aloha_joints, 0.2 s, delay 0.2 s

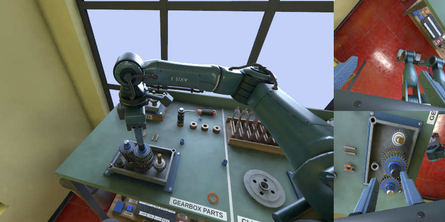R joints 89 25 -80 102 -90 99 -2, 427 -56 169, 2 0 -100, -98 18 -2, 39. L joints 138 82 -111 120 110 -110 40, 320 368 270, -1 0 -100, 0 -100 0, 110. Torso joints 375. Base. Head -20 38. Camera 110 -30 496, 74 -27 -61, -34 -94 0
[2.415, 1.439, -1.940, 2.099, 1.915, -1.922, 0.702, 1.00, 1.546, 0.431, -1.394, 1.784, -1.572, 1.731, -0.037, 0.36, 0.375, 0.000, 0.000, 0.000, -0.350, 0.659]

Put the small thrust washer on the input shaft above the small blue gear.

[2.415, 1.439, -1.940, 2.098, 1.915, -1.922, 0.702, 1.00, 1.556, 0.404, -1.399, 1.640, -1.584, 1.735, -0.442, 0.36, 0.375, 0.000, 0.000, 0.000, -0.349, 0.659]
